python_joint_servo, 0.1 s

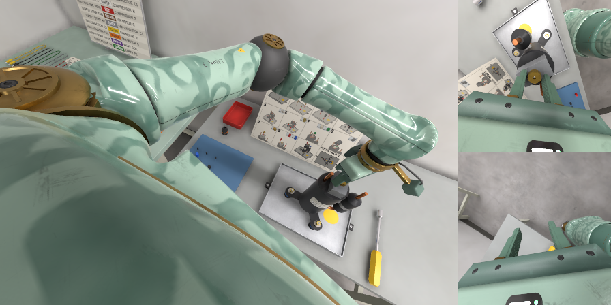R joints 42 80 -51 107 111 -125 8, 327 -514 321, -19 -31 -93, -87 50 1, 55. L joints 82 1 -100 75 110 -93 167, 437 -47 274, 1 0 -100, -89 45 0, 32. Torso joints 486. Base. Head 44 59. Camera 75 48 748, 37 36 -86, 69 -72 0
right.servo_j([0.727, 1.389, -0.887, 1.864, 1.941, -2.178, 0.143])
right.gripper.move(0.055)
left.servo_j([1.429, 0.011, -1.746, 1.304, 1.922, -1.623, 2.916])
left.gripper.move(0.032)
torso.move(0.486)
base.move(0.000, 0.000, 0.000)
head.move(0.768, 1.030)

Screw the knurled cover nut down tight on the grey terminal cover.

right.servo_j([0.728, 1.388, -0.887, 1.863, 1.942, -2.179, 0.143])
left.servo_j([1.424, 0.009, -1.743, 1.299, 1.919, -1.619, 2.915])
left.gripper.move(0.027)
head.move(0.766, 1.029)
